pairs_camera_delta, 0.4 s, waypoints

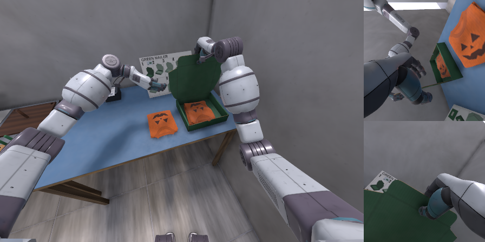R 94 -365 704, -18 12 98, -26 -96 6, 13, tips 22 39 153, 30 69 155, 6 76 154. L -140 -225 736, 62 -15 77, -69 -57 44, 61, tips 22 -17 153, 30 -99 154, 6 -99 154. Base. Head 0 50. Camera 1456, 0 -64 -77

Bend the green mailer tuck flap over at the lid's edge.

R: rotation rx=+0.7 ry=-0.3 rz=-0.3 grip=-4 thumb thumb_x=+0 thumb_y=+0 thumb_z=+0 index index_x=+0 index_y=-1 index_z=-1 middle middle_x=+0 middle_y=-8 middle_z=+0 | L: position x=+0 y=+0 z=+0 rotation rx=-0.6 ry=-0.4 rz=-0.1 grip=+1 thumb thumb_x=+0 thumb_y=+0 thumb_z=+0 index index_x=+0 index_y=+0 index_z=+0 | base forward=+0 left=+0 turn_left=+0.0
